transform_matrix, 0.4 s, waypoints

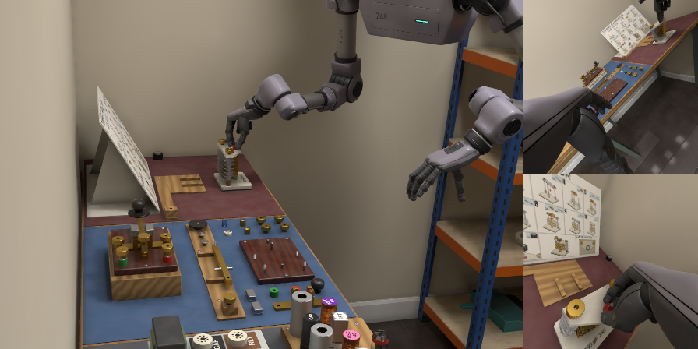R 293 -403 129, 13 -6 -99, -10 -99 5, 14, tips 14 31 125, 21 58 126, 5 61 125, -12 42 56, -28 40 51. L 369 289 188, 3 -4 -100, -64 77 -5, 96, tips 15 12 123, 26 -105 124, 5 -106 125, -16 -106 122, -40 -102 103. Base. Camera 1701 851 721, -73 -59 -34, -64 76 5
right matrix: 0.986 -0.099 0.134 0.293 -0.091 -0.994 -0.064 -0.403 0.140 0.051 -0.989 0.129; gripper: 0.014; thumb: 0.014 0.031 0.125; index: 0.021 0.058 0.126; middle: 0.005 0.061 0.125; ring: -0.012 0.042 0.056; little: -0.028 0.040 0.051
left matrix: -0.768 -0.639 0.033 0.369 -0.640 0.767 -0.041 0.289 0.001 -0.053 -0.999 0.188; gripper: 0.096; thumb: 0.015 0.012 0.123; index: 0.026 -0.105 0.124; middle: 0.005 -0.106 0.125; ring: -0.016 -0.106 0.122; little: -0.040 -0.102 0.103
base: 0.000 0.000 0.000

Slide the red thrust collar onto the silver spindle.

right matrix: 0.986 -0.099 0.135 0.293 -0.091 -0.994 -0.065 -0.403 0.140 0.051 -0.989 0.129; gripper: 0.029; thumb: 0.015 0.023 0.125; index: 0.023 0.068 0.126; middle: 0.005 0.069 0.125; ring: -0.012 0.041 0.061; little: -0.028 0.039 0.055
left matrix: -0.768 -0.639 0.033 0.369 -0.640 0.767 -0.041 0.289 0.001 -0.052 -0.999 0.189
